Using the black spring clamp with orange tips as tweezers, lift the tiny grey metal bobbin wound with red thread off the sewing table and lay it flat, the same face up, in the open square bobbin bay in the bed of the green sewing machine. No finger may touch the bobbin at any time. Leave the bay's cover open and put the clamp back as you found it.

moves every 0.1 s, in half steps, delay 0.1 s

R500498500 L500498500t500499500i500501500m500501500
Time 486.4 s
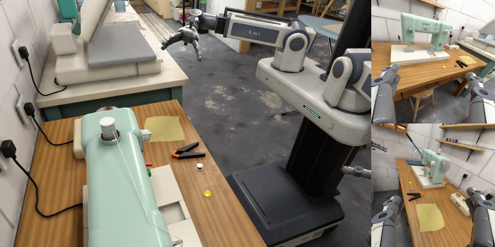C537 R497588484476527407406470515126t500425646i512574647m488574647e536574535 L591607325406528519515487598126t500575645i512426647m488426647e648589339

L490504506496504498500t500491500i500509500m500509500
L472512514492510494500t500488500i500512500m500512500
L448524524486518488500t500489500i500511500m500511500
L428534534480524484500t500492500i500511500m500511500
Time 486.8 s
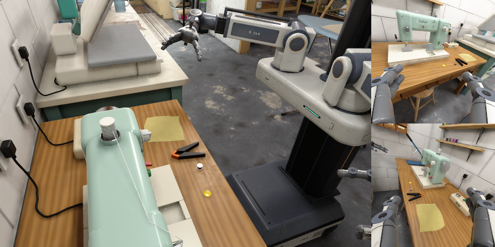C537 R497588484476528407406470515126t500425646i512574647m488574647e536574535 L587609327408532522519490598112t500565646i512436647m488436647e646589339

L412542548472534480500t500493500i500511500m500511500
R502498502 L402548562466540478500t500494500i500504500m500504500
L398552570462546478500t500494500i500504500m500504500
L402552576460550480500t500502500i500502500m500502500
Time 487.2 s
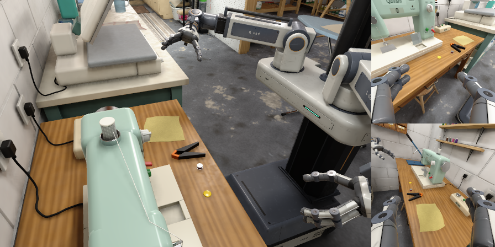C537 R497588484476528407406470515126t500425646i512574647m488574647e536574535 L567620340422552536546508588094t500556646i512445647m488445647e621588342

L410544576458552482500t500494501i500510500m500510500
L418534578458552484500t500498500i500502500m500502500
L424524578458552486500t500495500i500503500m500503500
L430516578460552488500t500500499i500497500m500497500
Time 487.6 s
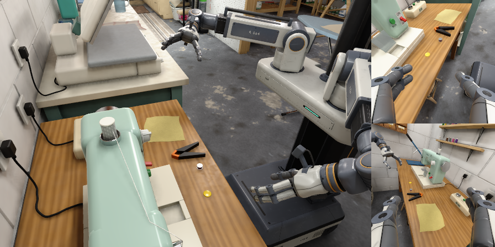C537 R497588484476528407406470515126t500425646i512574647m488574647e536574535 L552628354441569542573522565085t500553646i512451647m488451647e603586348

L436508578460554490500t500500499
L440506578462554492500
L444506576462554492500
L448506576462556494500
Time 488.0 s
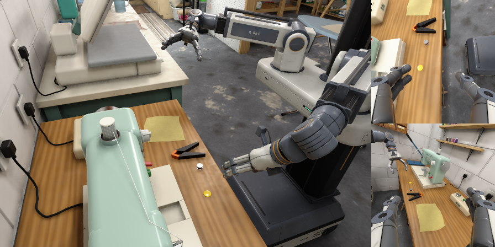C537 R497588484476528407406470515126t500425646i512574647m488574647e536574535 L538631371465586538593529521087t500553645i512449647m488449647e578580366

L450508576462558496500
L452510576464558498500
L454512576464556498500
L458514576464556500500
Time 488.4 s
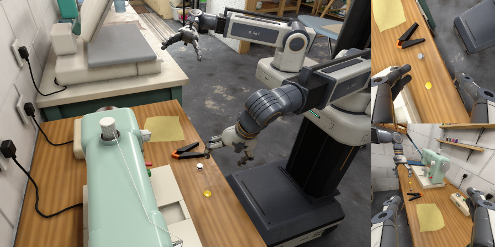C537 R497588484476528407406470515126t500425646i512574647m488574647e536574535 L529634387480595525593527475087t500553645i512449647m488449647e563578384

L460518576466558500500
L460520576466558500500
L460522578466558500500
L462522580466558502500
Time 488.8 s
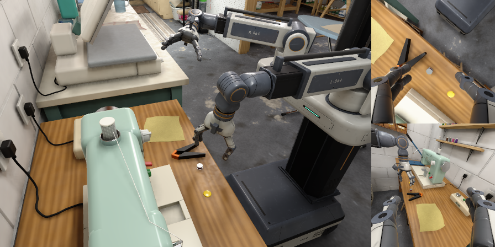C537 R497588484476528407406470515126t500425646i512574647m488574647e536574535 L522638400486599510577517439087t500553645i512449647m488449647e555579399

L468522574470552502500
L476518562476542502500
L484512544484530502500
L490506528490520502500
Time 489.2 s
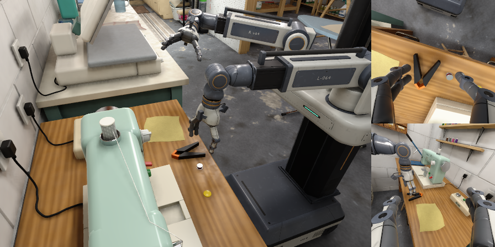C537 R497588484476527407406470515126t500425646i512574647m488574647e536574535 L515642414486599495552503415087t500553645i512449647m488449647e549582418

L496502516494512502500
L498500508
L500500502500502500500
hold
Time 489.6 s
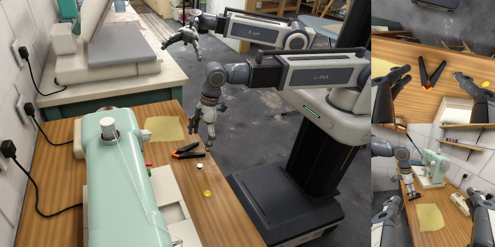C537 R497588485476527407406470515126t500425646i512574647m488574647e536574535 L514643417485599492545500411087t500553645i512449647m488449647e549583423

L502498500500500500500
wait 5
L502496498
hold
L502496500
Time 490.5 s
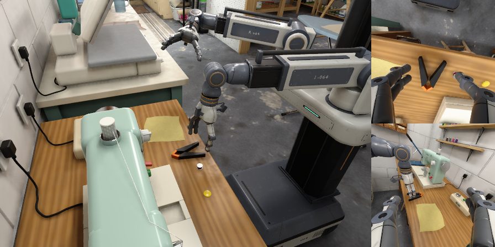C537 R497588484476527407406470515126t500425646i512574647m488574647e536574535 L514643417485599492545500411087t500553645i512449647m488449647e549583423

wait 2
L502500500
L500512502500498500500
L498524502500494502500
L498538502500492502500
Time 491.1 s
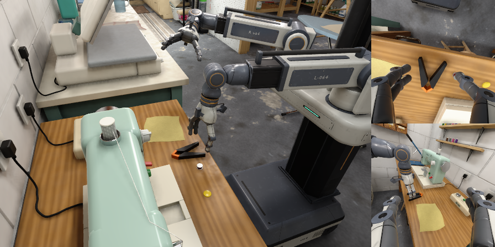C537 R497588484476527407406470515126t500425646i512574647m488574647e536574535 L514645417485599492546500411087t500553645i512449647m488449647e548584424

L502542502500494500500
L502536500
L502522500
L500512500
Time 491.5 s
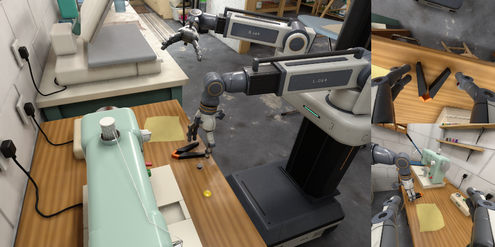C537 R497588484476527407406470515126t500425646i512574647m488574647e536574535 L514652417485599492549500413087t500553645i512449647m488449647e548590424

L502506500
hold
hold
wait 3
Lt500494500i500504500m500504500
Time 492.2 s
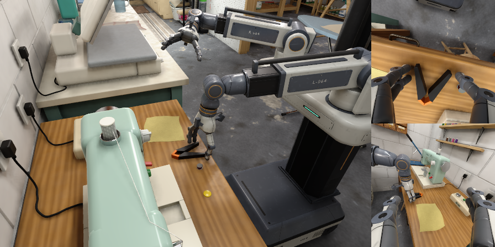C537 R497588484476527407406470515126t500425646i512574647m488574647e536574535 L514654417485599492549500413087t500553645i512449647m488449647e548592424

hold
Li500504500m500504500
Li500504500m500504500
Lt500499500i500504500m500504500
Lt500499500i500504500m500504500
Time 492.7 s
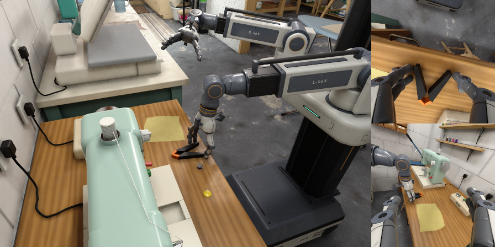C537 R497588484476527407406470515126t500425646i512574647m488574647e536574535 L514654417485599492549500413077t500547645i512453647m488453647e548592424

Lt500498500i500504500m500504500
Lt500497500i500505500m500505500
Lt500497500i500505500m500505500
Lt500495500i500505500m500505500
Li500503500m500503500
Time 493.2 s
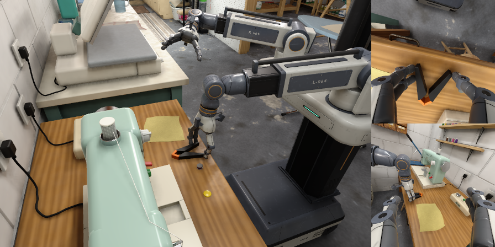C537 R497588485476527407406470515126t500425646i512574647m488574647e536574535 L514654417485599492549500413069t500545645i512459647m488459647e548592424

Lt500486499i500509499m500509499
Lt500477496i500516497m500516497
Lt500474496i500519497m500519497
Lt500474494i500521496m500521496
Lt500474494i500521496m500522496
Lt500475494i500521496m500523496
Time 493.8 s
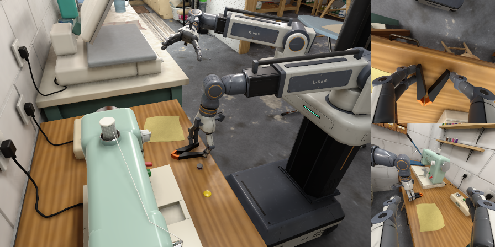C537 R497588484476527407406470515126t500425646i512574647m488574647e536574535 L514654417485599492549500413060t500539645i512463646m488462646e548592424

Lt500477495
hold
Li500515497
hold
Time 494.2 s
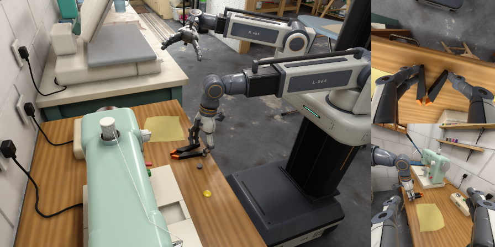C537 R497588484476527407406470515126t500425646i512574647m488574647e536574535 L514654417485599492549500413052t500536645i512468646m488465646e548592424

Rt500504500i500496500m500496500 L500494500
Rt500512500i500488500m500488500 L502480498500504502500
R500500498 L504466498500510502500
R500508484500492498500t500510499i500490499m500490499 L506458496502524504500
R498520468500484494500t500507499i500490499m500490499 L508460494502540508500
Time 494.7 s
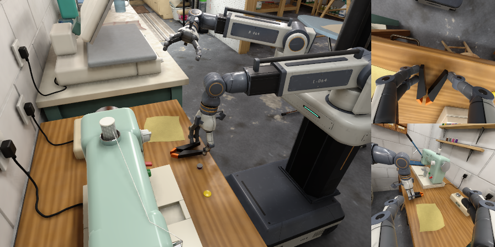C537 R497589484477527407406470515109t500436646i512562647m488562647e535575534 L514650417484598492545500411052t500536645i512468646m488465646e550588423

R496534448498476490500t500506500i500489500m500489500 L512460490504552510500
R496546434498470486500t500506500i500488500m500488500 L516460488504558510500
R498558420498464484500t500506500i500489500m500489500 L516462486504562510500
R504566412498458482500t500507500i500495500m500495500 L518466486504564512500
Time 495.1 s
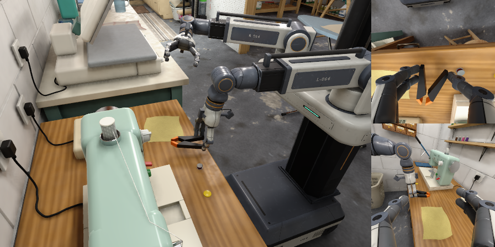C537 R496597473496527404403477498089t500444646i512550647m488550647e521582526 L516642415476597502509505401052t500536645i512468646m488465646e556583417

R510570408498456482500t500508500i500496500m500496500 L520468484504564512500
R514572408498458482500i500499500m500499500 L522468482504562510500
R520574408500458482500t500503500i500493500m500493500 L524470480504562510500
R526574412500460482500i500499500m500499500 L524472478506562510500
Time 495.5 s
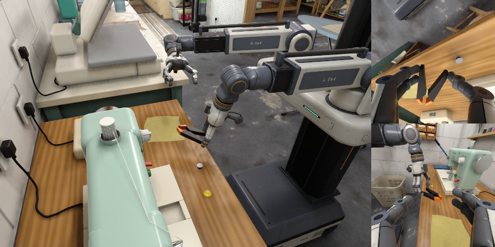C537 R498611454528524407406489469076t500452645i512545646m488545646e505596509 L520636412473595516465506406052t500536645i512468646m488465646e561579407

R526564426500464484500i500499500m500499500 L524476480504554510500
R524552440498472488500t500511500i500494500m500494500 L522480482504542508500
R518536458498480492500t500503500i500501500m500501500 L518484488502530504500
R514524474500486494500i500502500m500502500 L514488490502520502500
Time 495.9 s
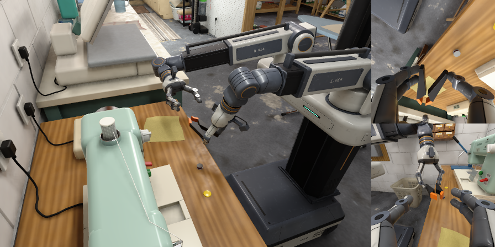C537 R503624440551518416415498448067t500456646i512540647m488540647e497609493 L525632408475593528435506424052t500536645i512468646m488465646e563577400

R508512488 L508492494500510502500
R506504494 L506496498500504502500
R504498498500500500500
R502498500 L502498500
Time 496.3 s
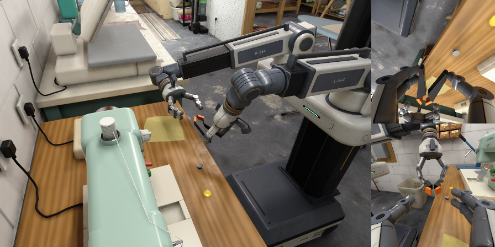C537 R505627437555517419417500444071t500455646i512543647m488543647e496611491 L526631407477592530430505429052t500536645i512468646m488465646e563577398

hold
hold
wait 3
R502494502
hold
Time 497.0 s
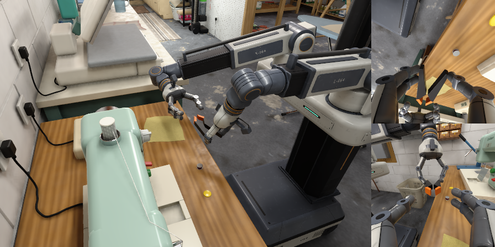C537 R505627437555517419417500444071t500455645i512544647m488544647e496611491 L526631407477592530430505429052t500536645i512468646m488465646e563577398

hold
hold
R512500486502500500500
R524504470504500500500
R538510454504502500500
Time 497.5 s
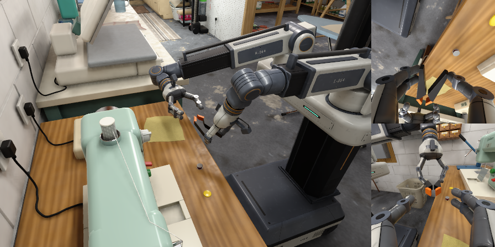C537 R505627437555518419417500444071t500455645i512544647m488544647e496610490 L526631407477592530430505429052t500536645i512468646m488465646e563577398

R544512444504502500500
R546512440
R544512440
R536510452
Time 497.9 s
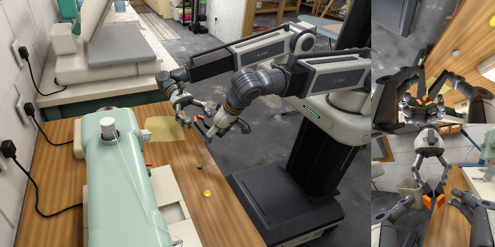C537 R513629426555520419417502445071t500455645i512544647m488544647e504611481 L526631407477592530430505429052t500536645i512468646m488465646e563577398

R526506466
R516502480
R510500488
R506500494
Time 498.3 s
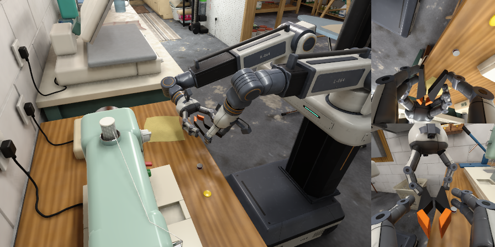C537 R519631417555520419417502445071t500455645i512544647m488544647e509613474 L526631407477592530430505429052t500536645i512468646m488465646e563577398

hold
R502498500
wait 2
Rt500505500i500495500m500495500
hold
R502498500t500505500i500495500m500495500
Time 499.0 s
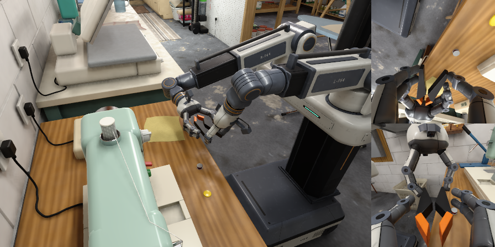C537 R519632417555520419417502445068t500457646i512542647m488542647e509613474 L526631407477592530430505429052t500536645i512468646m488465646e563577398

Rt500505500i500495500m500495500
Rt500505500i500495500m500495500
Rt500505500i500495500m500495500
Rt500505500i500495500m500495500
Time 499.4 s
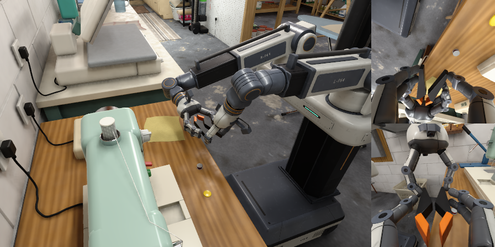C537 R519632417555520419417502445056t500463646i512536647m488536647e509613474 L526631407477592530430505429052t500536645i512468646m488465646e563577398

Rt500505500i500495500m500495500
Rt500505500i500495500m500495500
Rt500505500i500495500m500499500
Rt500504499i500497499m500497499
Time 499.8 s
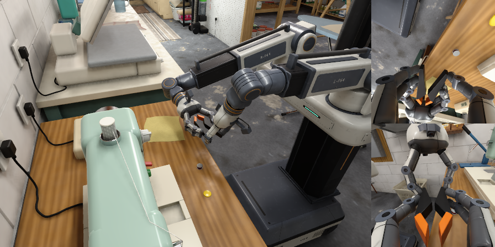C537 R519632417555520419417502445047t500468646i512531647m488533647e509613474 L526631407477592530430505429051t500535645i512468646m488465646e563577398

Rt500513497i500491498m500490498
Rt500522493i500484496m500482496
Rt500524492i500482495m500481495
Rt500524492i500481495m500480495 Lt500476494i500516497m500523495
Rm500480495 Lt500477494i500515497m500523494
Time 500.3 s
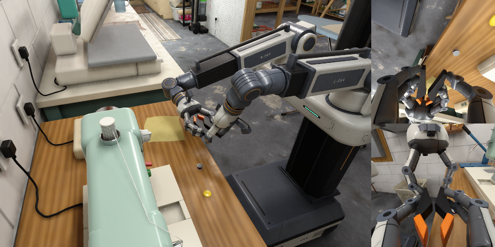C537 R519632417555520419417502445041t500471645i512529646m488530646e509613474 L526631407477592530430505429046t500532644i512471646m488467646e563577398

Ri500484496 Lt500478494i500515497m500523494
Ri500492499m500478494 Lt500478493i500514497m500523494
Rt500517494i500499500m500479494
Rt500512496i500502501m500482495 Lt500478492i500512497m500522493
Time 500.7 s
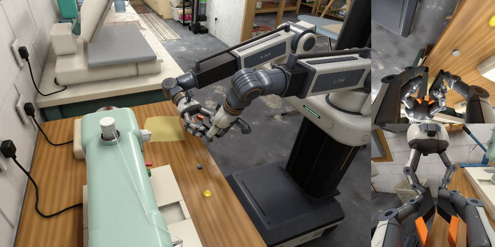C537 R519632417555520419417502445032t500475644i512519644m488530646e509613474 L526631407477592530430505429035t500527644i512478645m488473646e563577398

hold
Rt500512496i500501500m500481495
Rt500515495i500499500m500480494
Rt500517494i500497500m500478494
Rt500518493i500496499m500477493
Rt500521493i500493499m500474492
Ri500494499
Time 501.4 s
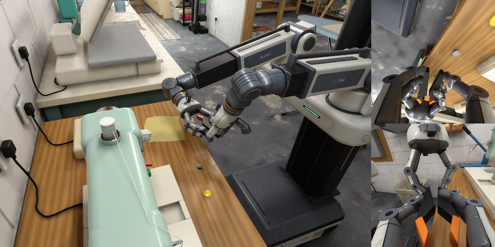C537 R519632417555520419417502445031t500476644i512519644m488530646e509613474 L526631407477592530430506429033t500527644i512479645m488474646e563577398

Rt500516495i500496499m500480495
Rt500505499i500499500m500493499 L502496502
Rt500499500i500501500m500501500
Rt500498500i500503500m500502500
Rt500497500i500504500m500503500
Rt500496499i500505500m500504499
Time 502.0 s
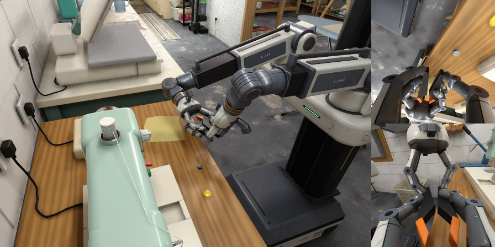C537 R519632417555520419417502445035t500473645i512520644m488533647e509613474 L526631407477592530430506429034t500527644i512478646m488474646e563577398

Rt500486500i500520502m500512500
Rt500483501i500528502m500513500
Ri500529501m500508500
Ri500514500
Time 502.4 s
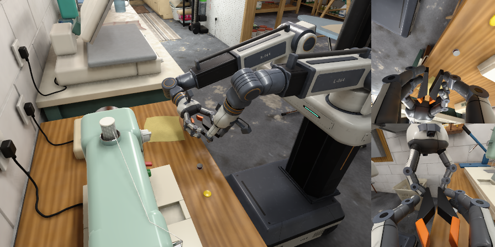C537 R519632417555520419417502445065t500460645i512540647m488543647e509613474 L526631407477592530430505429034t500527644i512478646m488473646e563577398

Ri500501500
Ri500495500
Ri500495500
hold
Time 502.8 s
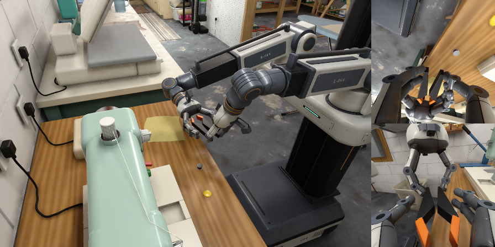C537 R519632417555520419417502445073t500455646i512547646m488544647e509613474 L526631407477592530430505429034t500527644i512478646m488473646e563577398

hold
R492492516
R480488532
R466484550
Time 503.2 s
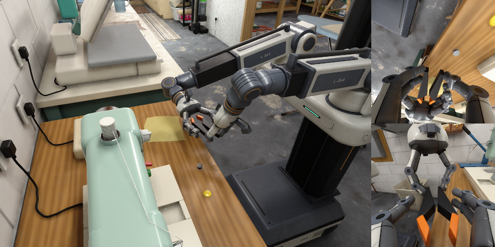C537 R518631419555520419417502445072t500455646i512545646m488544647e509613475 L526631407477592530430505429034t500527644i512478646m488473646e563577398

R460482560 L502500500
R454480570 L504508500500498498500
R450480572 L508518500498494496500
R448474572500504504500 L518522502496484492500
